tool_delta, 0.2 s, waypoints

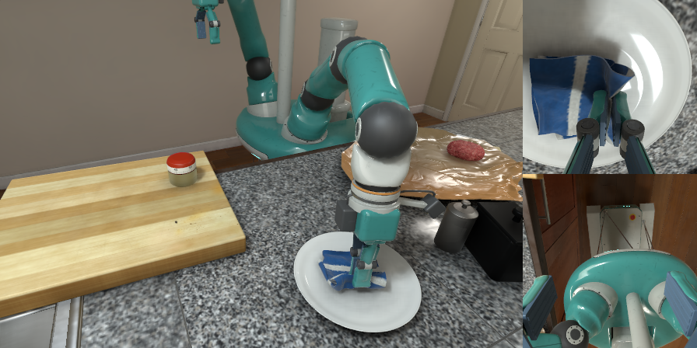R -146 131 908, 0 100 0, -47 0 88, 96. L 158 386 322, 0 99 -16, 6 -16 -99, 4. Camera 420, 0 53 85, 100 -1 0

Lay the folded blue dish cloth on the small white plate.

R500500500 L500505501500500500518
